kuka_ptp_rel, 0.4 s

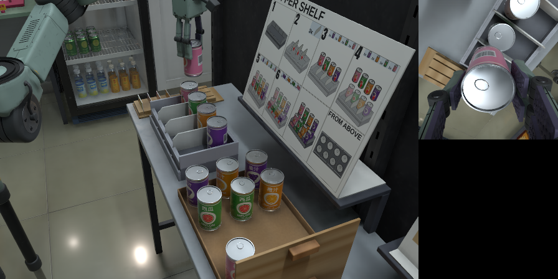R joints -67 111 70 90 67 108 26, 695 145 259, 0 0 -100, -84 -55 0, 52. Torso joints 619. Base. Camera 385 -776 655, 29 75 -59, 93 -37 -1

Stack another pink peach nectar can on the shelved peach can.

PTP_REL {A1 -3.04, A2 -3.01, A3 2.03, A4 2.76, A5 2.45, A6 -2.56, A7 -0.68}
GRIP(43.7)
